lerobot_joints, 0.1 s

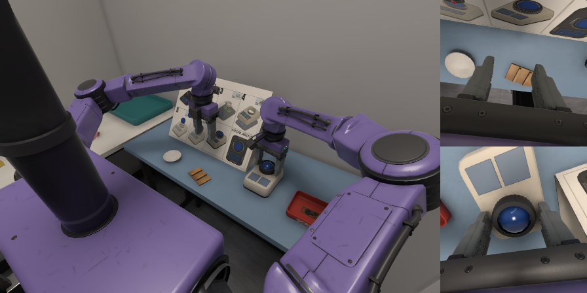R joints 116 21 62 87 -38 -90 94, 532 -72 859, 0 0 -100, 20 98 0, 68. L joints 103 44 92 101 -36 -122 -85, 492 164 931, 0 0 -100, -9 -100 0, 54. Torso joints 617. Base. Camera 15 -242 1348, 65 46 -61, 57 -82 -2
{"right_j1.pos": 115.5, "right_j2.pos": 21.5, "right_j3.pos": 62.5, "right_j4.pos": 86.7, "right_j5.pos": -38.0, "right_j6.pos": -89.8, "right_j7.pos": 94.1, "right_grip.pos": 72, "left_j1.pos": 103.0, "left_j2.pos": 44.3, "left_j3.pos": 91.6, "left_j4.pos": 101.2, "left_j5.pos": -36.4, "left_j6.pos": -122.4, "left_j7.pos": -84.7, "left_grip.pos": 58, "t1.pos": 617.0, "forward.pos": 0.0, "left.pos": 0.0, "turn_left.pos": 0.0}

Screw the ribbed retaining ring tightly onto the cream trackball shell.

{"right_j1.pos": 110.2, "right_j2.pos": 23.6, "right_j3.pos": 69.5, "right_j4.pos": 86.7, "right_j5.pos": -41.8, "right_j6.pos": -95.4, "right_j7.pos": 64.2, "right_grip.pos": 72, "left_j1.pos": 102.9, "left_j2.pos": 44.3, "left_j3.pos": 91.6, "left_j4.pos": 101.2, "left_j5.pos": -36.5, "left_j6.pos": -122.4, "left_j7.pos": -84.7, "left_grip.pos": 58, "t1.pos": 617.7, "forward.pos": 0.1, "left.pos": 0.0, "turn_left.pos": 0.0}
